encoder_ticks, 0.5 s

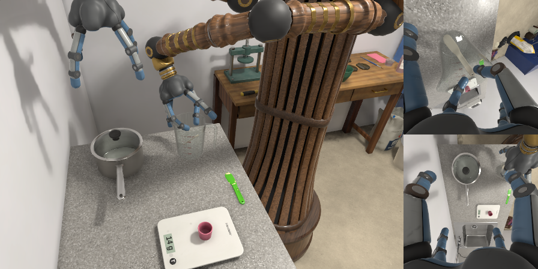R joints 57 108 -80 91 -72 99 127, 699 -363 427, 0 0 -100, 0 100 0, 195, tips 0 -110 179, 109 0 179, 0 109 179, -109 0 179. L joints -29 99 -118 75 103 -99 84, 484 -240 137, 14 54 -83, -97 26 0, 25, tips 0 22 180, 137 0 164, 0 -22 179, -139 0 163. Torso joints 420. Camera 1223 228 783, -68 -39 -62, -50 87 0
2693,3279,1138,3081,1233,3178,3496,195,0,-110,179,109,0,179,0,109,179,-109,0,179,1720,3169,703,2903,3218,918,2999,25,0,22,180,137,0,164,0,-22,179,-139,0,163,420

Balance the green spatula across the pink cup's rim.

2693,3279,1138,3081,1233,3178,3496,195,0,-110,179,109,0,179,0,109,179,-109,0,179,1727,3182,715,2911,3223,906,2999,24,0,22,179,146,0,158,0,-22,179,-147,0,157,420
